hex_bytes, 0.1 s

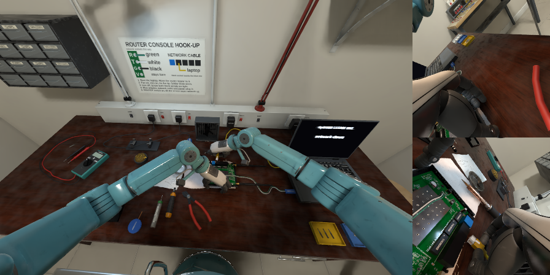R 55 560 404, 0 97 24, -98 -4 17, 0, tips 18 34 107, 18 58 108, 6 41 64. L 36 558 238, 0 100 0, -97 0 22, 46, tips 16 -17 124, 21 -77 126, 4 -78 125. Base. Head 3 47. Camera 1324, 0 73 69, 100 0 0

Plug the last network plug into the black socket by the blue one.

81B80B7F483F8127C6FFF80080080080080080080080080080080080080080080085B800800800800800800800800800800800800800800
